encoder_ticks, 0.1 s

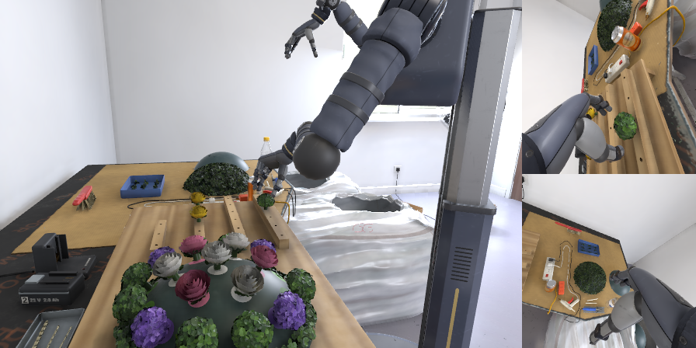R joints 68 77 -28 114 81 -98 30, 456 -394 603, 0 0 -100, 100 0 0, 96, tips 15 -12 123, 21 106 124, 4 106 125, -13 107 122, -28 104 102. L joints 27 23 -74 109 -11 -83 35, 434 49 166, 24 40 -88, -85 53 0, 68, tips 15 -5 124, 24 -88 125, 6 -88 125, -10 -40 66, -21 -39 60. Torso joints 838. Base. Camera 71 1004 471, 36 -90 -24, -93 -37 1
2822,2919,1735,3344,2972,929,2387,96,15,-12,123,21,106,124,4,106,125,-13,107,122,-28,104,102,2356,2308,1203,3292,1919,1103,2449,68,15,-5,124,24,-88,125,6,-88,125,-10,-40,66,-21,-39,60,838,0,0,2048

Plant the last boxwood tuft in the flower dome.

2822,2919,1735,3344,2972,928,2387,96,15,-12,123,21,106,124,4,106,125,-13,107,122,-28,104,102,2353,2301,1199,3285,1912,1107,2452,69,15,-5,124,24,-89,125,6,-89,125,-10,-40,66,-21,-39,60,838,0,0,2048
